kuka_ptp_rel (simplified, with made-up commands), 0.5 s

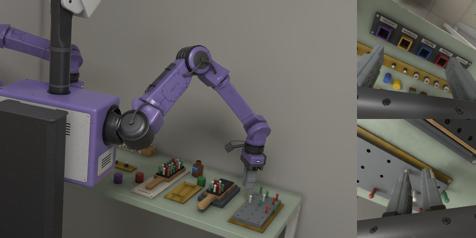R joints 139 16 -42 98 37 -51 12, 398 -559 84, 0 0 -100, 86 52 0, 19. L joints 144 44 61 130 99 92 -127, 338 120 232, 0 0 -100, -13 99 0, 94. Torso joints 768. Base. Camera -1308 -760 847, 92 26 -31, 30 -95 10

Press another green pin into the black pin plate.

R: PTP_REL {A1 -2.61, A2 6.04, A3 -1.79, A4 -6.45, A5 0.03, A6 -1.78, A7 -2.63}
